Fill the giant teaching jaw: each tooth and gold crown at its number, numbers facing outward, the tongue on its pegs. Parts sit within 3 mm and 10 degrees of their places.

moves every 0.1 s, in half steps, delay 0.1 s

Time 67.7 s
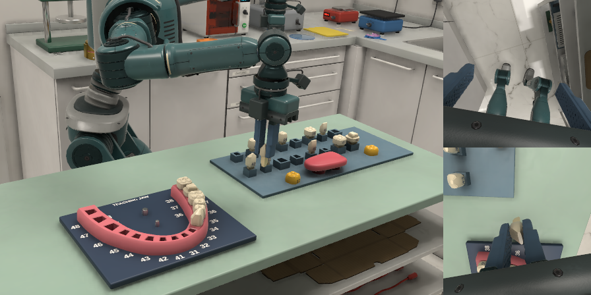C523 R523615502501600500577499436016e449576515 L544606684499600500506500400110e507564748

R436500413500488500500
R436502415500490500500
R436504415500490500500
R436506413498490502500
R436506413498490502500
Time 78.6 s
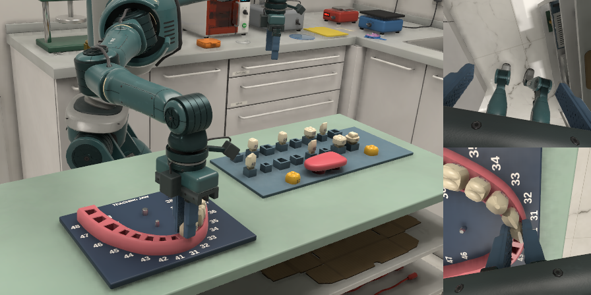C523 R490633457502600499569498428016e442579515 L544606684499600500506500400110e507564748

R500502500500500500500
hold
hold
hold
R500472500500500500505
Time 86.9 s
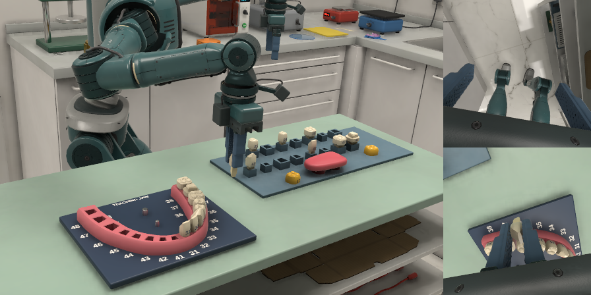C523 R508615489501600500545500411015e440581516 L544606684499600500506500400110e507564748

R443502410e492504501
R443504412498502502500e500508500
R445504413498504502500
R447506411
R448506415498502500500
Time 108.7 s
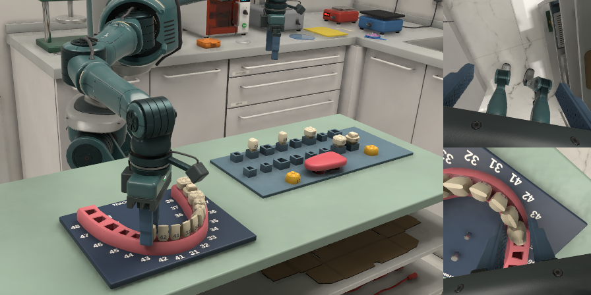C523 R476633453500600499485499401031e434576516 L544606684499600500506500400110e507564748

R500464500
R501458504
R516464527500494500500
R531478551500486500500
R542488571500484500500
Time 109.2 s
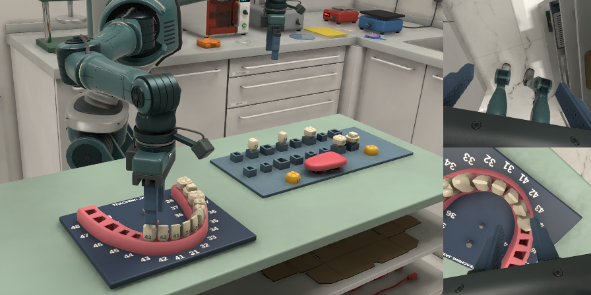C523 R479624459501600499490499400035e431575517 L544606684499600500506500400110e507564748

R550492584500486500500e474510508
R553496591500486500500
R553500589502484500500
R551502589502484500500
R553502591502486500500
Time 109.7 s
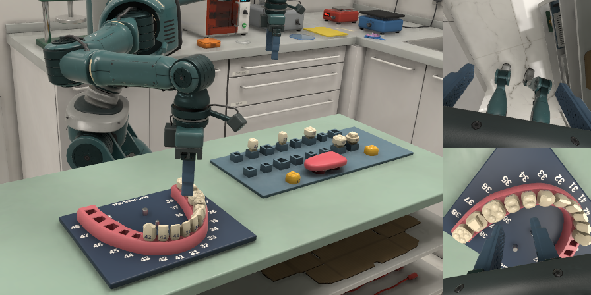C523 R493622483501600498505498400035e426576518 L544606684499600500506500400110e507564748

R553502591502486500500e515506496
R553502589502484498500
R555500589502484498500
R553500591502484500500
R553500591500484500500
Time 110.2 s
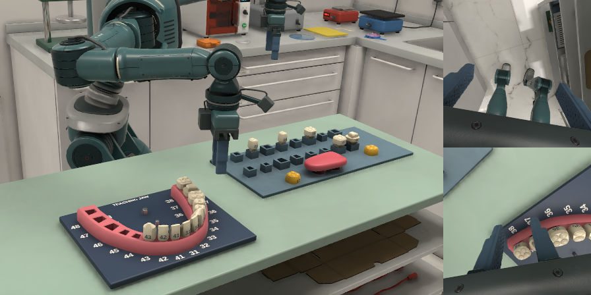C523 R507622508501600499519499402035e432575517 L544606684499600500506500400110e507564748

R553500589500486500500
R553500589502486500500
R553500589502484498500
R553502589500484498500
R553502589500484500500
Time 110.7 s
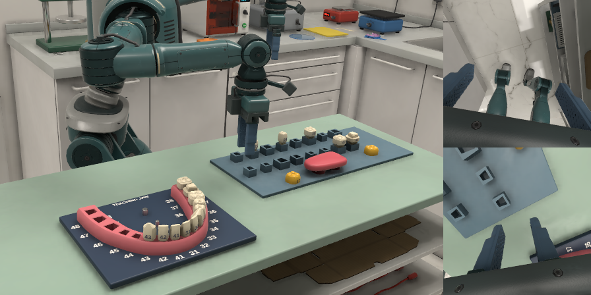C523 R522623533501600499534499406035e448574515 L544606684499600500506500400110e507564748

R553502589502484500500
R553502589502486500500
R553504589500486498500
R553508589500484498500e586494521 Le500502500
R553512591502484500500e587492527
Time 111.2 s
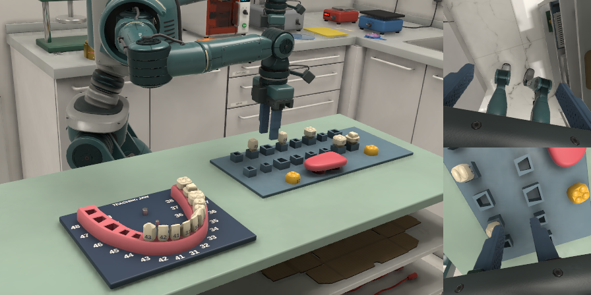C523 R536624558501600500547499412035e472573518 L544606684499600500506500400110e507564748

R549512586502486500500
R538512567500488498500
R526510542500490498500
R511506520
R503502507
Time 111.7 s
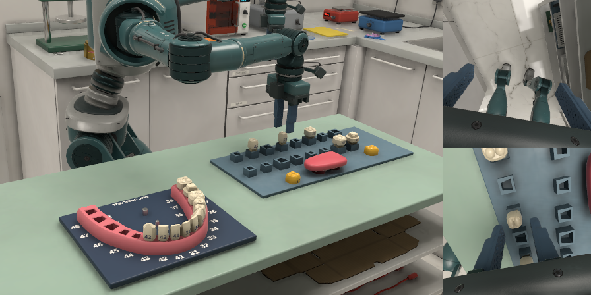C523 R545626574501600500556500417035e487573525 L544606684499600500506500400110e507564748

hold
hold
R498518500
R498534502502498500500
R498536500
R498528500
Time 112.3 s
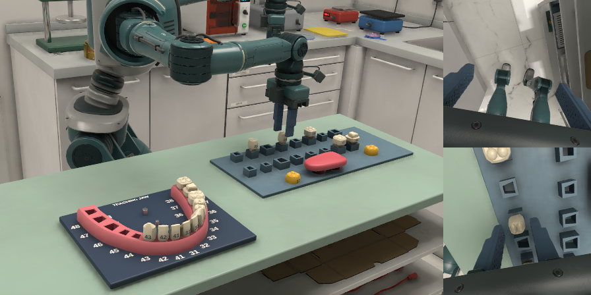C523 R544631575501600501556500417035e486575525 L544606684499600500506500400110e507564748

R498516500
hold
hold
R500498500500500502465
hold
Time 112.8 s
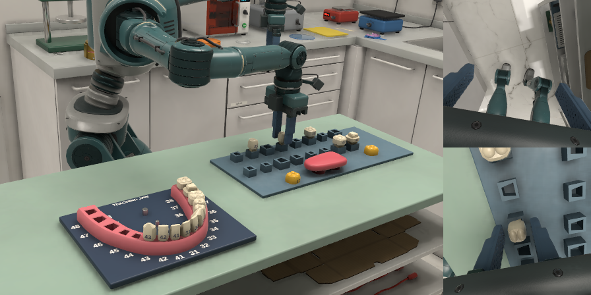C523 R544634574501600501556501417034e487575525 L544606684499600500506500400110e507564748

hold
hold
hold
hold
R500478500
R499452496500502498500
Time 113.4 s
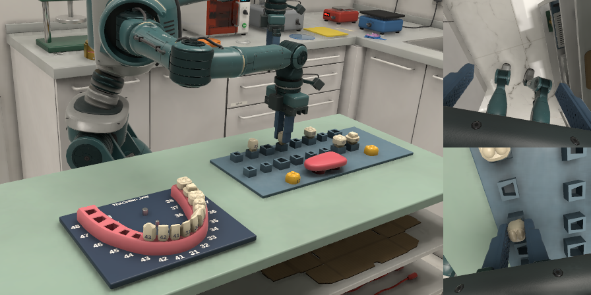C523 R544633574500600501556501417021e487575525 L544606684499600500506500400110e507564748

R486432476500508500500
R469428453500514500500
R456442433500518500500
R449462421500518502500
R448482417500518502500
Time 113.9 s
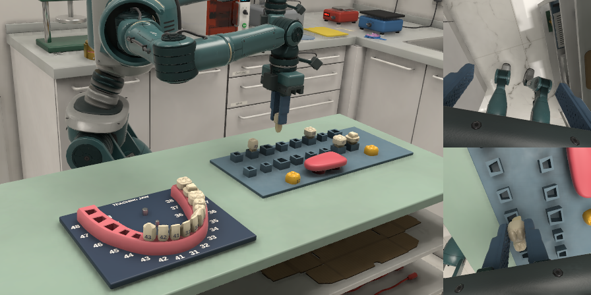C523 R537617563501600501547501412021e472572519 L544606684499600500506500400110e507564748

R448494417498518502500
R448500417498518502500
R448500417500518500500
R448500419500518500500
R448500419500518500500
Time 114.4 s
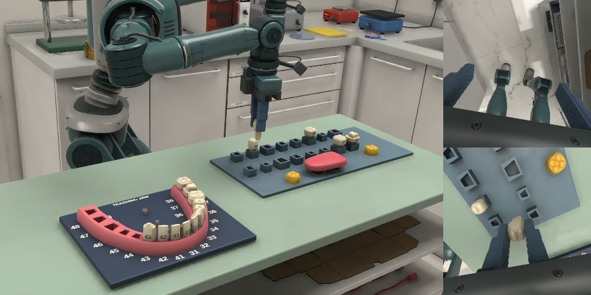C523 R523615540501600501531501405021e450574515 L544606684499600500506500400110e507564748

R448500417500518500500e435514504 Le500498500
R448500417500518502500
R448500419498518502500
R448500419498518502500
R448500419500518500500
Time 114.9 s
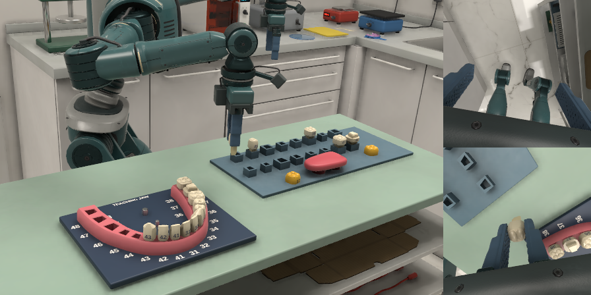C523 R508616517501600501514500401021e433577517 L544606684499600500506500400110e507564748

R448500417500518500500
R448500417498518500500
R448498419498518500500
R448498419498518500500
R448500419500518502500e483482504
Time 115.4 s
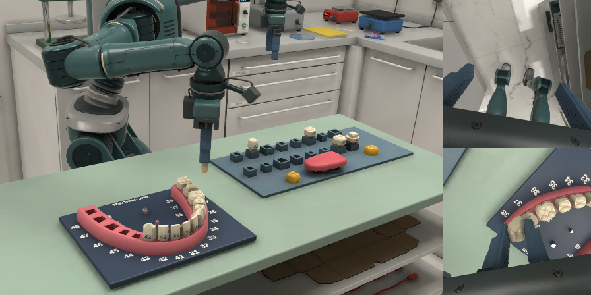C523 R494615494502600501496501400021e424576519 L544606684499600500506500400110e507564748

R450502419500520502500e491476507
R450502417498518500500
R448504417498518500500
R450506419498518500500
R452506420498518500500
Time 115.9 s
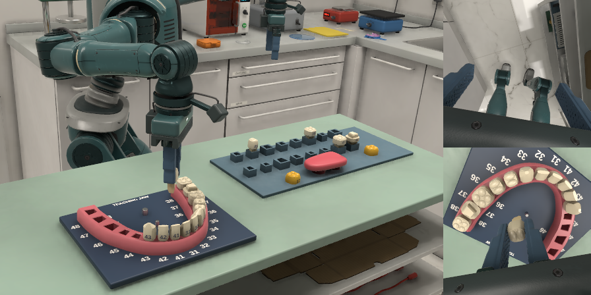C523 R480616471501600500478501402021e423572519 L544606684499600500506500400110e507564748

R451504422500518500500
R463502440500514500500e528502492
R477502462498510500500e519506495
R491502482498506502500
hold
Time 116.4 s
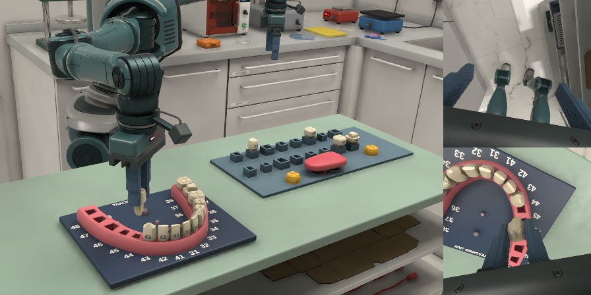C523 R470618455501600500466501406021e429572518 L544606684499600500506500400110e507564748

hold
R500500500
R500506498
R500532498500500498500
R500558500
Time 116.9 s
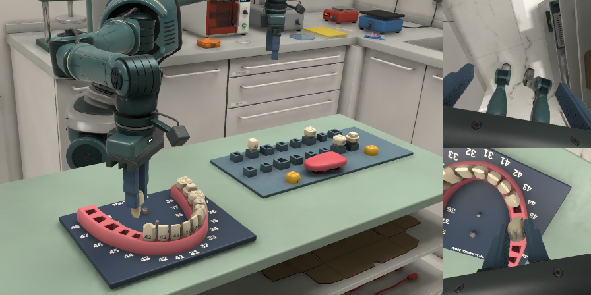C523 R470619454501600500465500406021e429573518 L544606684499600500506500400110e507564748

R500556500
R500542500
R500530502502500500500
R500522500
R500516500
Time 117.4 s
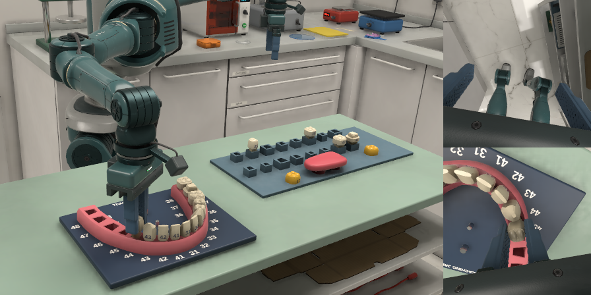C523 R470631454501600501465501406021e429575518 L544606684499600500506500400110e507564748

R500512500
R500506500
R500504500
hold
hold
R500504500500500500510
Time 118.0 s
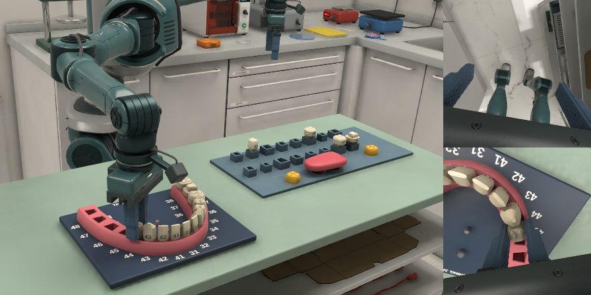C523 R470633454501600501465501406021e429575518 L544606684499600500506500400110e507564748

hold
hold
hold
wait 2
R500488500500500500506
R500474500
